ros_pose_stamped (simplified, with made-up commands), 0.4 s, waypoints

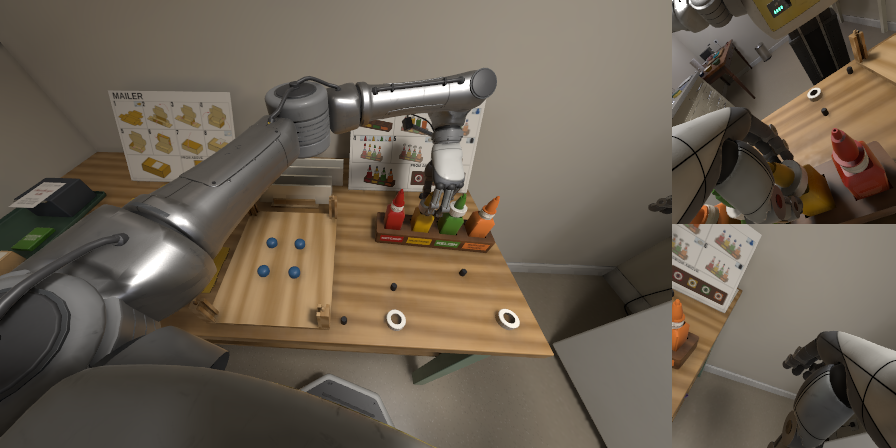R 538 -440 247, 0 0 -100, 100 0 0, 104, tips 9 -10 133, 25 112 135, 6 113 135, -11 113 131. L 607 -63 131, 0 1 -100, 93 37 0, 39, tips 14 -23 134, 26 -78 135, 7 -78 136, -11 -46 61. Base. Camera 130 21 530, 62 22 -75, 33 -94 0
right_pose: {position: {x: 0.5385, y: -0.4403, z: 0.2467}, orientation: {x: -0.707, y: -0.707, z: 0.000, w: 0.001}}
right_gripper: {position: 0.1037}
right_thumb: {thumb_x: 0.0088, thumb_y: -0.0100, thumb_z: 0.1331}
right_index: {index_x: 0.0249, index_y: 0.1122, index_z: 0.1349}
right_middle: {middle_x: 0.0065, middle_y: 0.1127, middle_z: 0.1353}
right_ring: {ring_x: -0.0114, ring_y: 0.1131, ring_z: 0.1313}
left_pose: {position: {x: 0.6071, y: -0.0634, z: 0.1306}, orientation: {x: -0.559, y: -0.829, z: -0.003, w: 0.002}}
left_gripper: {position: 0.0391}
left_thumb: {thumb_x: 0.0140, thumb_y: -0.0229, thumb_z: 0.1343}
left_index: {index_x: 0.0258, index_y: -0.0784, index_z: 0.1355}
left_middle: {middle_x: 0.0072, middle_y: -0.0780, middle_z: 0.1357}
left_ring: {ring_x: -0.0106, ring_y: -0.0460, ring_z: 0.0605}
base: {forward: 0.0000, left: 0.0000, turn_left: 0.000}

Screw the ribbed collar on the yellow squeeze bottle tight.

right_pose: {position: {x: 0.5384, y: -0.4389, z: 0.2472}, orientation: {x: -0.707, y: -0.707, z: 0.001, w: 0.001}}
right_middle: {middle_x: 0.0065, middle_y: 0.1127, middle_z: 0.1354}
left_pose: {position: {x: 0.6080, y: -0.0614, z: 0.1301}, orientation: {x: -0.182, y: -0.983, z: -0.004, w: 0.001}}
left_gripper: {position: 0.0450}
left_thumb: {thumb_x: 0.0131, thumb_y: -0.0195, thumb_z: 0.1343}
left_index: {index_x: 0.0248, index_y: -0.0813, index_z: 0.1355}
left_middle: {middle_x: 0.0072, middle_y: -0.0814, middle_z: 0.1356}
left_ring: {ring_x: -0.0106, ring_y: -0.0460, ring_z: 0.0615}
base: {forward: 0.0001, left: 0.0000, turn_left: 0.000}
